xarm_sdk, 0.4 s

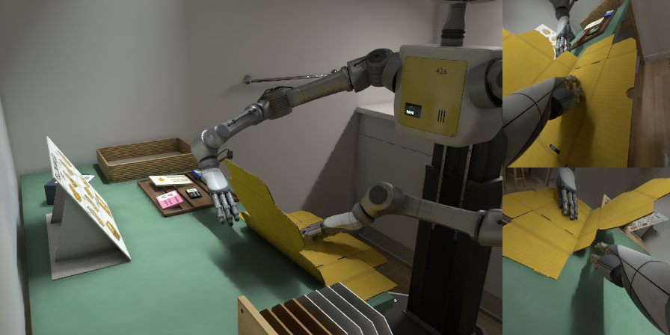R 695 -269 821, 0 1 -100, 11 99 1, 39, tips 30 105 101, 29 155 105, 5 166 110, -19 156 105. L 495 36 779, 7 -7 -100, -69 72 -10, 39, tips 31 -105 100, 29 -155 105, 4 -166 110, -19 -156 105. Base. Camera 1197 840 1396, -46 -83 -33, -88 48 0
right.set_servo_cartesian([694.8, -268.8, 820.6, 179.4, 0.1, 173.9])
right.set_gripper_position(321)
right.move_thumb(30.5, 104.8, 100.9)
right.move_index(28.7, 154.7, 104.6)
right.move_middle(4.9, 165.5, 110.2)
right.move_ring(-18.7, 156.2, 105.4)
left.set_servo_cartesian([495.1, 35.6, 778.8, -174.3, -0.2, -136.3])
left.set_gripper_position(321)
left.move_thumb(30.6, -104.9, 99.8)
left.move_index(28.9, -155.0, 104.6)
left.move_middle(4.5, -165.5, 110.2)
left.move_ring(-19.3, -156.3, 105.3)
base.move(0.0, 0.0, 0.0)

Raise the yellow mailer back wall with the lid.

right.set_servo_cartesian([650.1, -270.2, 818.3, 180.1, 0.1, 171.8])
right.set_gripper_position(317)
right.move_thumb(30.7, 104.9, 101.1)
right.move_index(29.2, 154.6, 104.7)
right.move_middle(5.1, 165.9, 110.0)
left.set_servo_cartesian([492.0, 38.5, 765.5, -178.1, 0.1, -136.3])
left.set_gripper_position(426)
left.move_thumb(26.5, -87.7, 117.4)
left.move_index(28.7, -155.4, 104.4)
left.move_middle(6.5, -155.8, 119.8)
left.move_ring(-18.7, -155.9, 105.7)
